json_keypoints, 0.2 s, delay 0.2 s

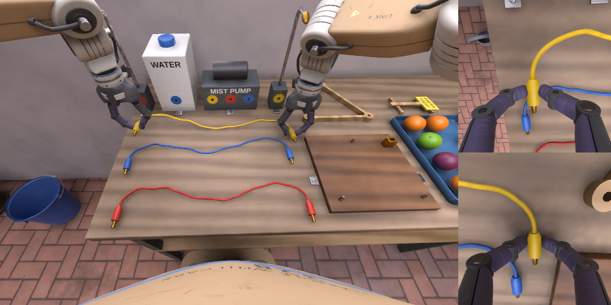R 486 -220 877, -7 0 -100, 0 -100 0, 17, tips 0 -17 147, 0 16 147. L 486 253 923, 0 1 -100, -1 -100 -1, 10, tips 0 12 144, 0 -15 146. Base. Head -2 54. Camera 99 -2 1318, 58 -2 -82, -4 -100 0
{"right": {"points": [495.2, -219.5, 996.3, 486.4, -201.0, 876.6, 486.5, -238.3, 876.6], "thumb": [0.0, -17.4, 146.6], "index": [0.0, 16.5, 146.9]}, "left": {"points": [485.9, 252.5, 1042.8, 486.1, 238.3, 922.7, 486.4, 268.2, 922.9], "thumb": [0.0, 11.8, 144.4], "index": [0.0, -14.8, 145.7]}, "base": [0.0, 0.0, 0.000], "head": [-0.037, 0.950]}

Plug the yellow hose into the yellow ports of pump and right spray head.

{"right": {"points": [495.2, -219.7, 995.8, 486.5, -209.7, 876.1, 486.5, -230.2, 876.1], "thumb": [0.0, 8.1, 133.7], "index": [0.0, -17.9, 126.6]}, "left": {"points": [486.1, 252.4, 1042.8, 486.3, 243.2, 922.8, 486.5, 263.2, 922.9], "thumb": [0.0, -23.7, 119.9], "index": [0.0, 37.2, 99.7]}}
